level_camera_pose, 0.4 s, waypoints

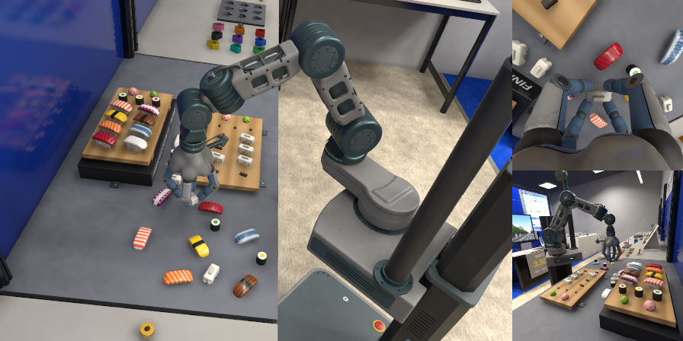R -68 783 752, -1 100 0, -6 0 -100, 35, tips 0 -26 157, 27 0 157, 0 27 157, -27 0 157. Base. Camera 1660, 9 67 74, 99 -13 0
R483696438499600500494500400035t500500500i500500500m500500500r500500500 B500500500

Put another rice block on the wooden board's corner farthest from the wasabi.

R493696464500600500530500405020t500508497i490500496m500490496r512500495
